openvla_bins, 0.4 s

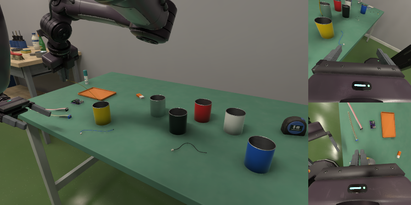R -339 -96 734, -24 60 76, 51 -59 63, 5. L -412 57 677, 92 40 -2, -14 28 -95, 110. Camera 421, -3 -91 -41

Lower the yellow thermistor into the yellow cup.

129 132 130 128 128 128 0 128 128 128 128 128 128 255
